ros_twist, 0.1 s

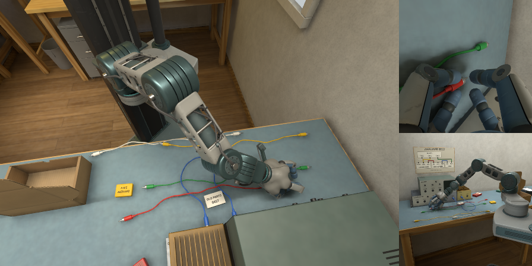R 730 -37 27, 58 51 -64, 80 -23 55, 26, tips 0 -22 157, 22 0 158, 0 22 157, -22 0 157. Base. Camera 606 -381 664, -33 41 -85, 79 61 -1

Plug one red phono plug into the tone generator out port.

twist: {linear: {x: 0.000, y: 0.000, z: 0.000}, angular: {x: 0.00, y: 0.00, z: 0.00}}
gripper: {position: 0.028}
thumb: {thumb_x: 0.000, thumb_y: 0.024, thumb_z: -0.004}
index: {index_x: -0.017, index_y: 0.000, index_z: -0.001}
middle: {middle_x: 0.000, middle_y: -0.016, middle_z: 0.003}
ring: {ring_x: 0.024, ring_y: 0.000, ring_z: -0.003}
cmd_vel: {linear: {x: 0.000, y: 0.000}, angular: {z: 0.00}}
